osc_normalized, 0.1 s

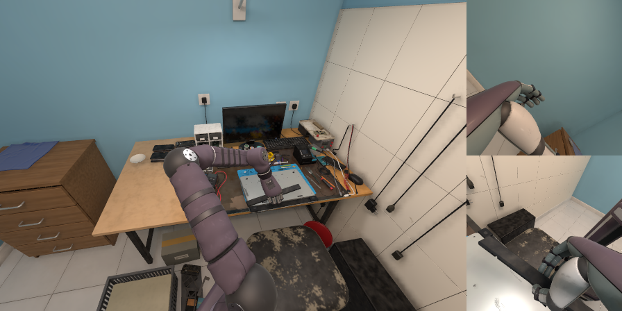R 192 -665 107, 5 -36 -93, -87 44 -22, 22, tips 16 26 139, 20 63 140, 4 61 139, -12 60 136, -27 61 121. L 579 326 296, 95 -30 5, -30 -95 5, 114, tips 15 24 137, 21 -109 141, 4 -109 140, -13 -110 136, -28 -111 118. Camera 23 -72 805, 46 -64 -62, -82 -58 0

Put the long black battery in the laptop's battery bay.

[-0.083, -0.045, -0.039, 0.004, -0.010, -0.047, 0.88, 0.000, 0.000, 0.000, 0.000, 0.000, 0.000, 0.000, 0.000, 0.000, 0.000, 0.000, 0.000, 0.000, 0.000, 0.000, 0.000, 0.000, 0.000, 0.000, 0.000, 0.000, -1.00, 0.000, 0.000, 0.000, 0.000, 0.000, 0.000, 0.000, 0.000, 0.000, 0.000, 0.000, 0.000, 0.000, 0.000, 0.000]
